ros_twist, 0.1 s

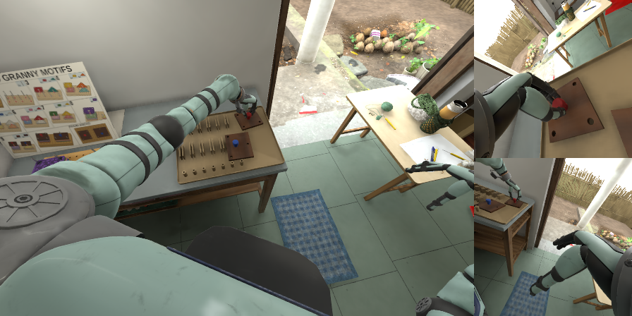R 421 -339 175, -15 40 -90, 94 34 0, 81, tips 13 -10 103, 18 89 104, 3 90 105. L 659 186 40, -1 -1 -100, -84 54 0, 16, tips 13 -22 105, 18 -51 106, 4 -51 105. Base. Head 20 54. Camera 104 24 617, 48 20 -85, 34 -94 -3

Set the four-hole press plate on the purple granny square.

right_twist: {linear: {x: 0.000, y: 0.000, z: 0.000}, angular: {x: 0.00, y: 0.00, z: 0.00}}
right_gripper: {position: 0.081}
right_thumb: {thumb_x: 0.000, thumb_y: 0.000, thumb_z: 0.000}
right_index: {index_x: 0.000, index_y: 0.000, index_z: 0.000}
right_middle: {middle_x: 0.000, middle_y: 0.000, middle_z: 0.000}
left_twist: {linear: {x: -0.012, y: 0.007, z: 0.086}, angular: {x: 0.00, y: 0.00, z: 0.00}}
left_gripper: {position: 0.001}
left_thumb: {thumb_x: 0.000, thumb_y: -0.010, thumb_z: -0.002}
left_index: {index_x: -0.002, index_y: 0.010, index_z: 0.000}
left_middle: {middle_x: 0.000, middle_y: 0.000, middle_z: 0.000}
cmd_vel: {linear: {x: 0.000, y: 0.000}, angular: {z: 0.00}}
head: {pan: 0.00, tilt: 0.00}
